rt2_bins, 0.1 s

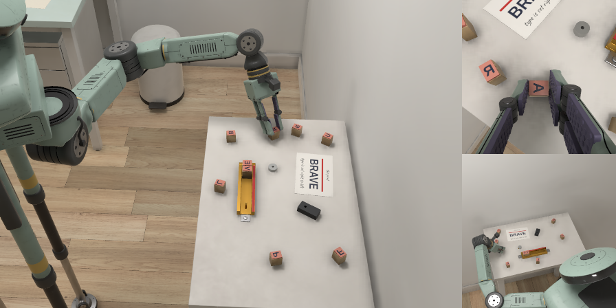R 794 38 39, 10 -54 -83, -98 -19 0, 25. Base. Camera 313 -937 1052, 24 65 -72, 94 -34 0

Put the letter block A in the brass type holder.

0 128 128 133 128 128 128 209 128 128 128
